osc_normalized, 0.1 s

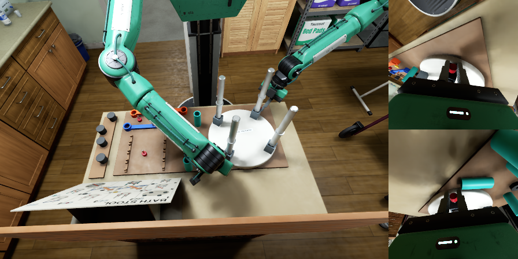R 633 -17 71, -28 26 -92, -68 -73 0, 18. L 370 212 64, 19 -43 -88, 64 73 -22, 19. Base. Camera 916 -107 766, -54 0 -84, 8 100 -5

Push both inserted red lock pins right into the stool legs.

[-0.003, 0.002, 0.000, 0.000, 0.000, 0.000, 0.99, 0.000, 0.000, 0.000, 0.000, 0.000, 0.000, 1.00, 0.000, 0.000, 0.000]
